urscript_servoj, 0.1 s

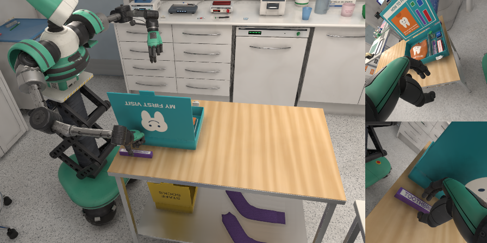R joints 56 41 -38 61 95 -94 -91, 534 -275 842, 0 8 -100, -16 98 8, 35, tips 15 22 124, 24 72 125, 7 72 126, -10 40 66, -21 39 60. L joints 60 82 -42 121 108 -69 -27, 412 237 1018, -1 0 -100, -46 89 1, 40, tips 15 -19 124, 24 -74 126, 7 -74 125, -10 -40 66, -21 -39 59. Torso joints 246. Base. Camera 1124 -1085 1739, -31 72 -62, 93 35 -6
servoj([0.9812, 0.7113, -0.6668, 1.0665, 1.6592, -1.6446, -1.5907]) # right
rq_move(163) # right
set_thumb([0.015, 0.022, 0.124]) # right
set_index([0.024, 0.072, 0.125]) # right
set_middle([0.007, 0.072, 0.126]) # right
set_ring([-0.010, 0.040, 0.066]) # right
set_little([-0.021, 0.039, 0.060]) # right
servoj([1.0421, 1.4298, -0.7313, 2.1154, 1.8831, -1.2053, -0.4628]) # left
rq_move(149) # left
set_thumb([0.015, -0.019, 0.124]) # left
set_index([0.024, -0.074, 0.126]) # left
set_middle([0.007, -0.074, 0.125]) # left
set_ring([-0.010, -0.040, 0.066]) # left
set_little([-0.021, -0.039, 0.059]) # left
set_torso([0.246])
set_base([0.000, 0.000, 0.0000])

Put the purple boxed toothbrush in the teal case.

servoj([0.9803, 0.7032, -0.6698, 1.0601, 1.6548, -1.6384, -1.5931]) # right
rq_move(166) # right
set_thumb([0.015, 0.023, 0.124]) # right
set_index([0.024, 0.071, 0.125]) # right
set_middle([0.007, 0.071, 0.126]) # right
set_little([-0.021, 0.040, 0.059]) # right
set_thumb([0.015, -0.020, 0.125]) # left
set_middle([0.007, -0.075, 0.125]) # left
set_little([-0.022, -0.039, 0.058]) # left
set_base([0.000, 0.000, 0.0004])
